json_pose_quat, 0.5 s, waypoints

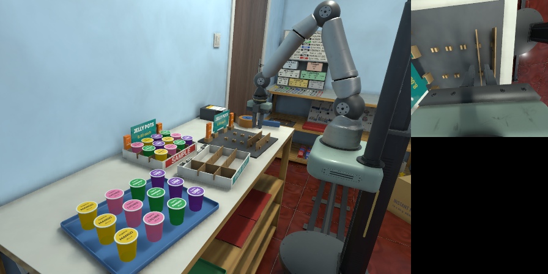R 416 -21 860, 0 0 -100, -100 8 0, 22. Base. Camera 57 1209 1262, 44 -83 -35, -88 -48 4
{"arm": {"position": [0.416, -0.021, 0.860], "rotation": [0.003, 0.679, -0.734, 0.000], "gripper": 0.022}, "base": [0.000, 0.000, 0.000]}

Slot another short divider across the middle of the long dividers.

{"arm": {"position": [0.416, -0.020, 0.807], "rotation": [0.002, 0.682, -0.731, 0.000]}}
